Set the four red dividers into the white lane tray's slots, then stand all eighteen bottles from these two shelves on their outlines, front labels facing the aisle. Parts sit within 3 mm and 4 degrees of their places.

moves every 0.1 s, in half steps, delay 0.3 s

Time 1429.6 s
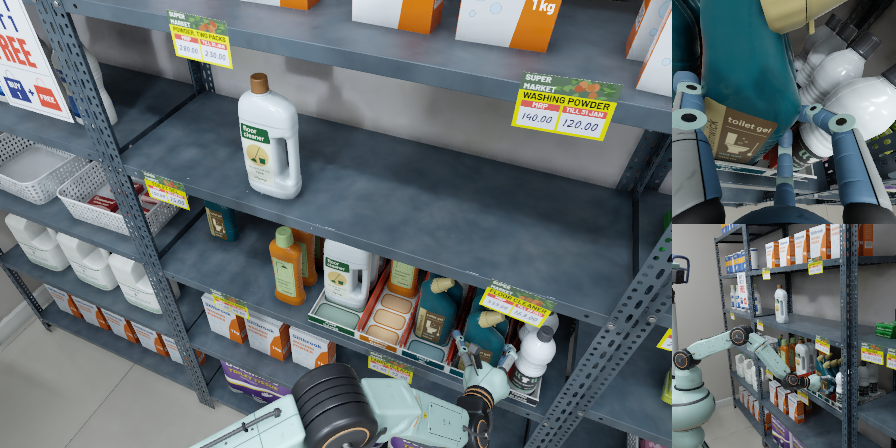C543 R587736400552526582585500447076t500402639i518511647m484511647e495661331

Rt500519509m495492497
Rt500519509m494494499
Rm496493500
Ri501499500m499492501
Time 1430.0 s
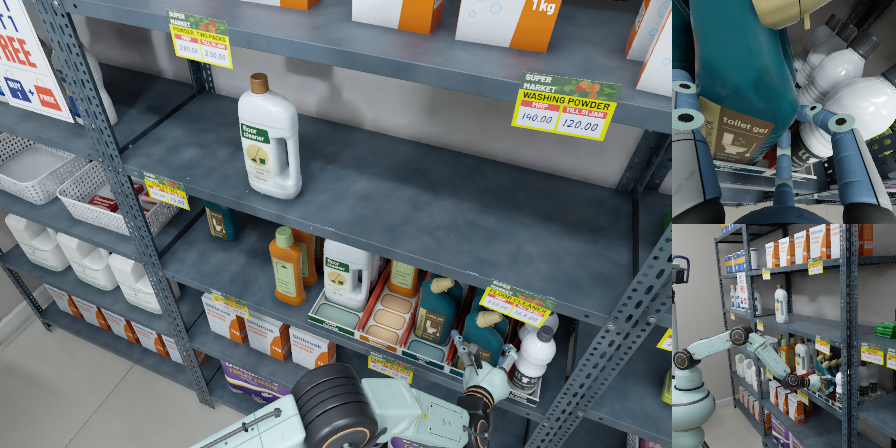C543 R588736400552526582585499447079t500397636i518510647m484509645e495661331

Ri502497500m502490502
Ri503495499m505489501
hold
hold
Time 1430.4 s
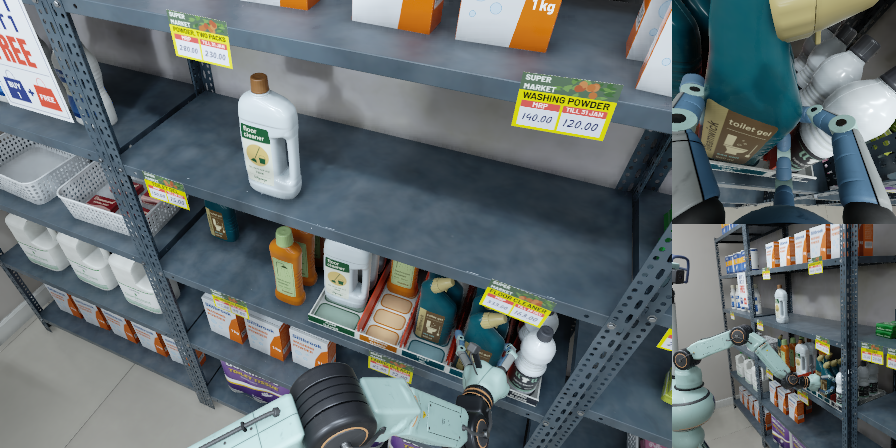C543 R587736400551526582585499447076t500407640i517512647m479512647e495661331

hold
hold
Rt500530508i495499499m495503498
Rt500536510i493499499m491505498
